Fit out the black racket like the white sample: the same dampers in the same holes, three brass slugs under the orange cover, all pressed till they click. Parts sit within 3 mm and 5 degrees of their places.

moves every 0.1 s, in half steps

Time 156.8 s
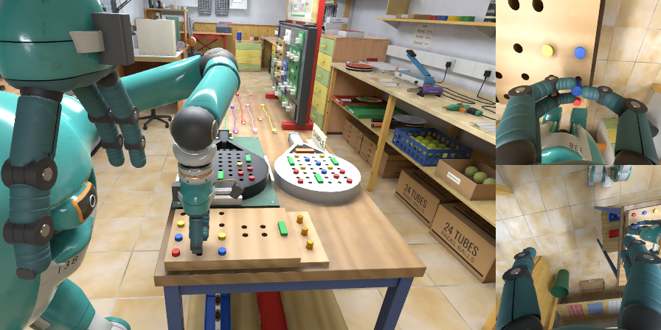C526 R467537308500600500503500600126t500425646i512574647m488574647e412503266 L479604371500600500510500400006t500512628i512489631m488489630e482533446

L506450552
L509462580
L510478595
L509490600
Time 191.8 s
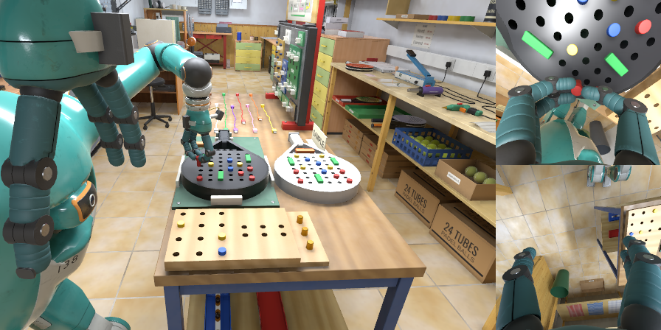C526 R467537309500600500503500600126t500425646i512574647m488574647e411503266 L469595446500600500567500425006t500512629i512489630m488489630e428537509

L501514512
L500504502
hold
hold
L500502500t500494497i500507495m500507496
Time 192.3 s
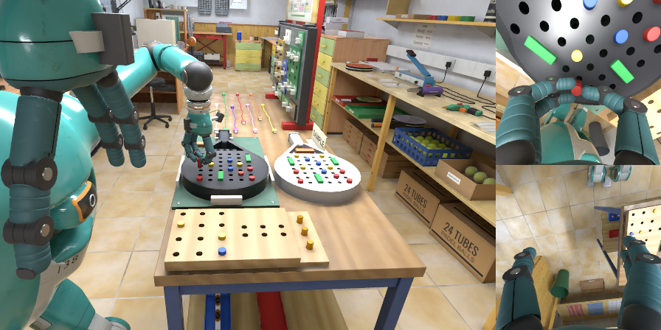C526 R467537309500600500503500600126t500425646i512574647m488574647e412503266 L469597448500600500568500427006t500512629i512489630m488489630e426537510

L502506500t500493496i500508495
L502510500t500492496i500509495m500508496
L502512500
L500512500
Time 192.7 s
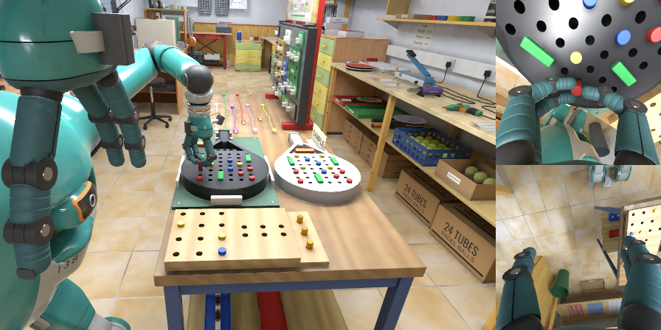C526 R467537309500600500503500600126t500425646i512574647m488574647e412503266 L469600448500600500568500426006t500512629i512489630m488490631e427537510

L500510500
L500508500
L500510498
L500510498
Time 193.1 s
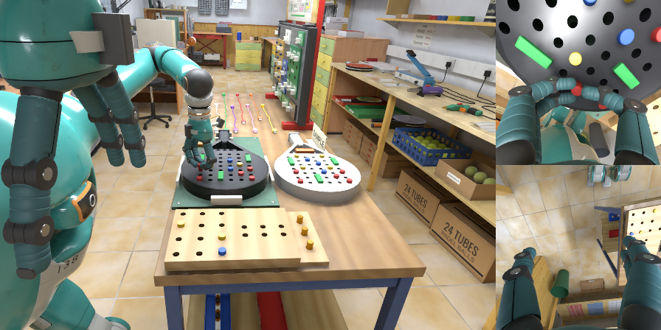C526 R467537309500600500503500600126t500425646i512574647m488574647e412503266 L469602448500600500568500427006t500512629i512489630m488490631e427538510

L500510500
L500510498
L500510498
L500510498m500508495
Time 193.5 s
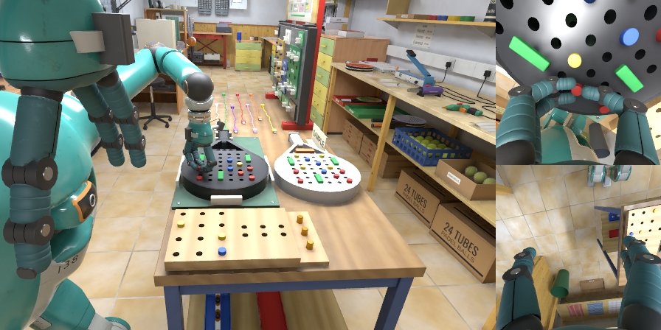C526 R467537309500600500503500600126t500425646i512574647m488574647e412503266 L469604448500600500568500427006t500512629i512489630m488490631e428538510

L500510500t500491495i500510494m500509495
L500512500
L500516500t500489494i500511493m500510494
L500518500m500511494
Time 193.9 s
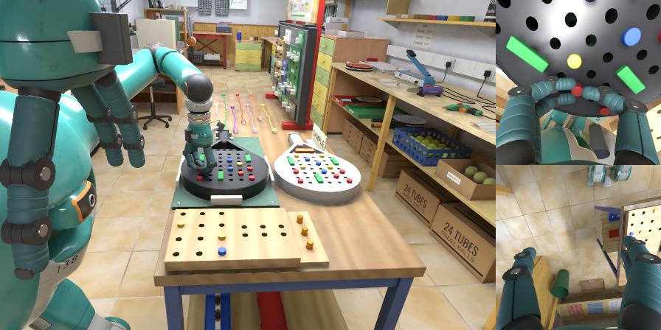C526 R467537308500600500503500600126t500425646i512574647m488574647e412503266 L469605448501600500568500427006t500513628i512489630m488490630e428538510

Lt500488493i500511495
L502500500500500500500
L500500500
hold
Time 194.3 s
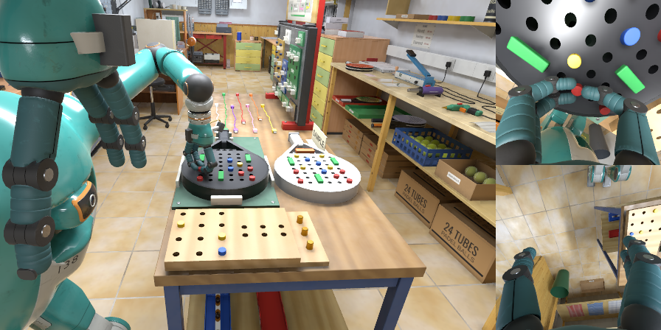C526 R467537308500600500503500600126t500425646i512574647m488574647e412503266 L470604448501600500568500426006t500513629i512489630m488490630e428538510

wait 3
Lt500489494i500509495m500509495
L498500500500500502500t500495497i500504498m500504498
Lt500501500i500499500m500499500
L500498500t500502500i500498500m500498500
